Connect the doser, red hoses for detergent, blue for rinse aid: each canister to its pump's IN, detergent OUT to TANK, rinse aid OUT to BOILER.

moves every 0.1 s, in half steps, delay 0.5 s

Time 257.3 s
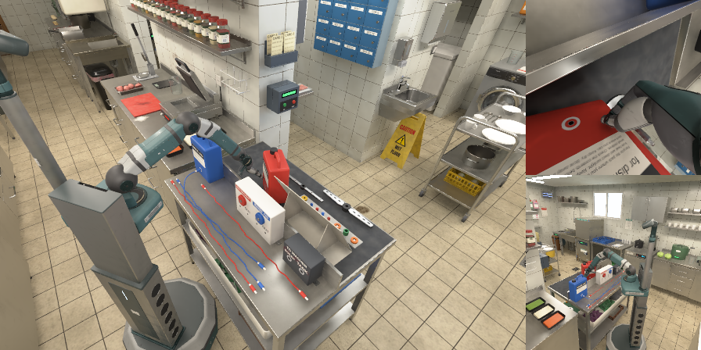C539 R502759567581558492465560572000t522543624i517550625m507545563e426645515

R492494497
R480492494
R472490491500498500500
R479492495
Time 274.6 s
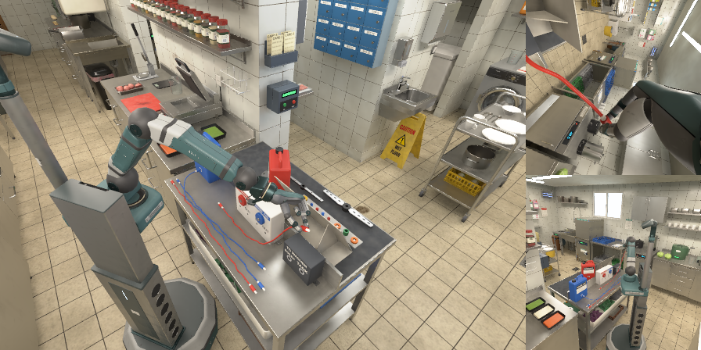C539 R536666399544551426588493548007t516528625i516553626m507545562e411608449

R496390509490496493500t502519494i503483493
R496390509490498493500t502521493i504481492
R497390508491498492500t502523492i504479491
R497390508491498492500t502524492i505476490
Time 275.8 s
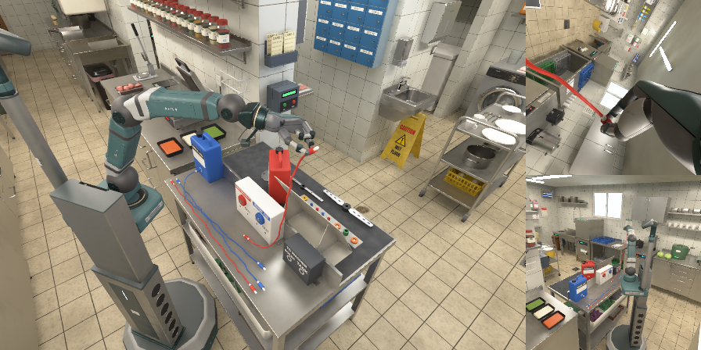C539 R534597404555527421583492555005t515529625i516553626m507545562e399600454

R498448503496500495500
R498458503495500497500
R501466503
R501476503497500498500
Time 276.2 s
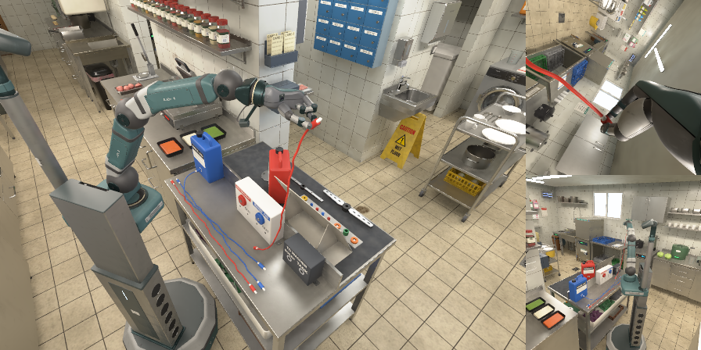C539 R533579406557521421582491557005t515529625i516553626m507545562e402602454

R499480502
R499488502
R500492500
R500496500
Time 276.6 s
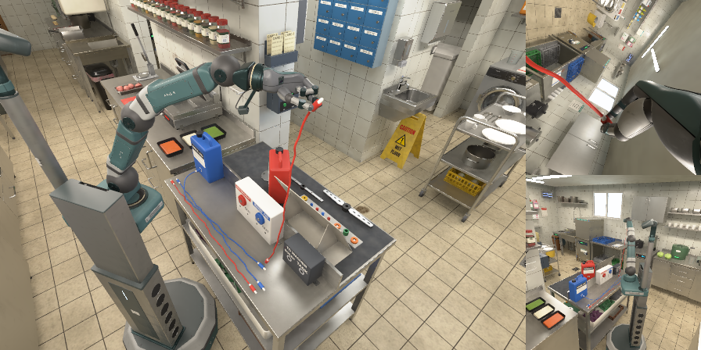C539 R533569406558517421581491558005t515529625i516553626m507545562e406604453

hold
hold
hold
hold
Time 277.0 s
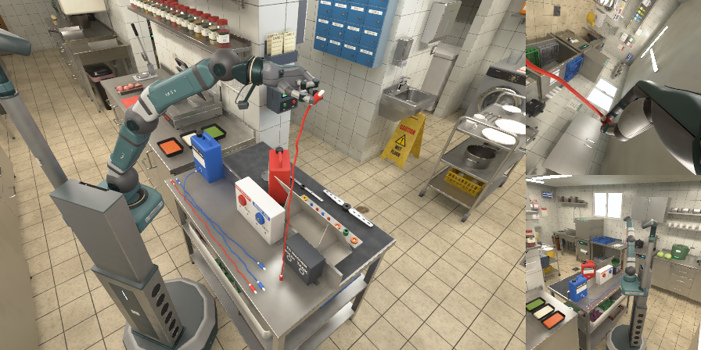C539 R533566407559516421581491558005t515529625i516553626m507545562e408605452

hold
hold
hold
hold
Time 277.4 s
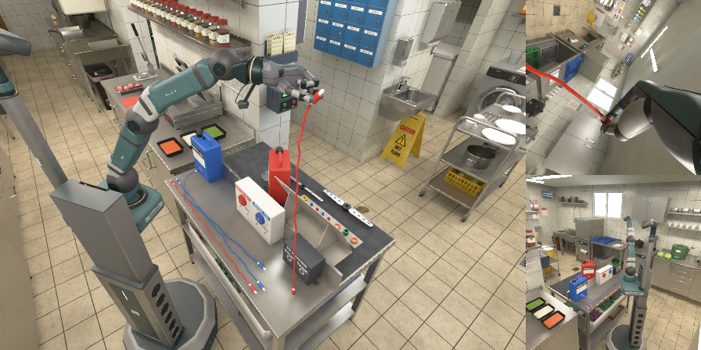C539 R533565407559516421581491558005t515529625i516553626m507545562e409606452

hold
R495502507502500501500
R490506515504498505500
R481510528506496509500
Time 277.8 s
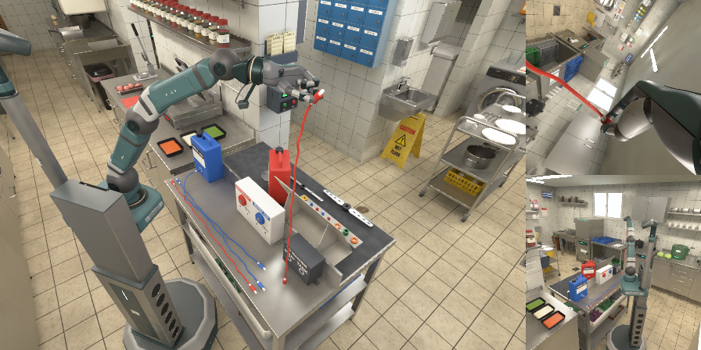C539 R533565407559516421581491558005t515529625i516553626m507545562e409606452

R474516541509496511500
R465522554511494515500
R458530565514492522500
R452536574516492526500
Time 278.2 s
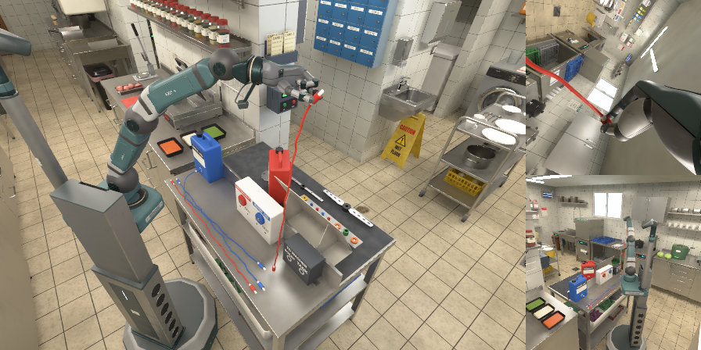C539 R532566407559517421581491558005t515529625i516553626m507545562e408605452

R451542578518492527500
R453548579518492530500
R453552579517492531500
R457556577516492530500
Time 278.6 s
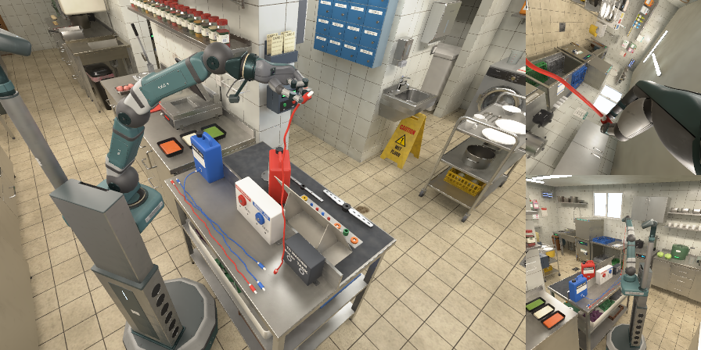C539 R527570417560527424579494561005t515529625i516553626m507545562e402601455

R458560578516492530500
R460562577513492531500
R462564573511492530500
R462568573510492528500
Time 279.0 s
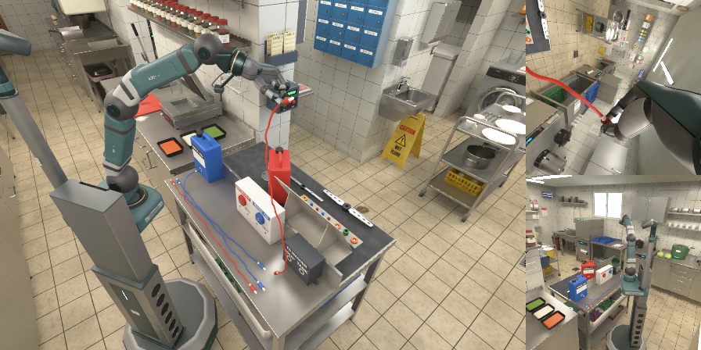C539 R517580433556547432576502565005t515529625i516553626m507545562e392597460

R462570573508492527500
R462572573506490526500
R463572572503488524500
R464574570502488521500
